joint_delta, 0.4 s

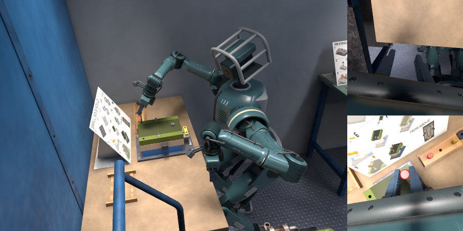R joints 116 21 -99 90 -95 88 -96, 549 -84 1005, 48 -14 -86, -28 -96 0, 18. L joints 62 105 -34 125 113 -109 23, 255 416 984, 0 0 -100, -8 -100 0, 42. Torso joints 267. Base. Camera 405 1221 1818, -2 -83 -55, -99 8 -8

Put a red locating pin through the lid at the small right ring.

R488507496513489487512482 B500500500
